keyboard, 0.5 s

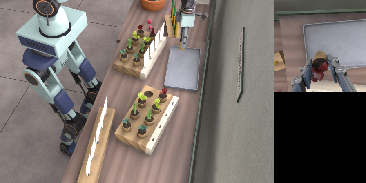R 233 994 1142, 1 100 -1, -1 -1 -100, 37. Camera 1091, 0 77 63, 100 0 0

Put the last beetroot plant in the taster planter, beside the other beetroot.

> a55 r24 s97 x1
